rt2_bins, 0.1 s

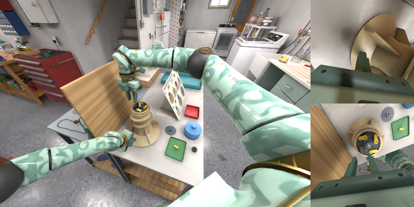R 560 -121 1111, 0 -1 -100, -84 -54 0, 32. L 492 -69 851, 32 -49 -81, 45 -67 59, 0. Base. Head -26 41. Camera 119 -38 1454, 68 -34 -65, -44 -90 0

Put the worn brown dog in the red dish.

0 128 129 128 128 128 128 181 128 128 128 128 128 128 253 128 128 128 128 128
